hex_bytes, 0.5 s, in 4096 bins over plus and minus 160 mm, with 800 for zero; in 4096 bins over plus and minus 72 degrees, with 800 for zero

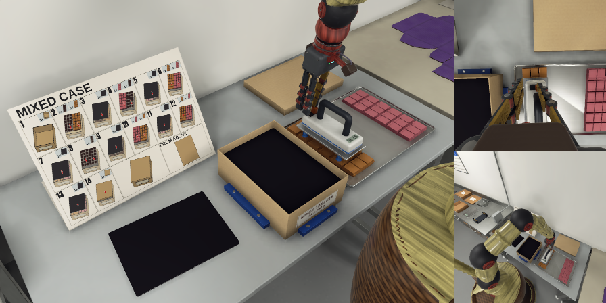R 217 661 884, -8 99 10, 78 0 62, 32. Base. Camera 778, -1 69 72, 100 1 0

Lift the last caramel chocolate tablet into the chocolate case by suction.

80876A7D8800800800C14800800800
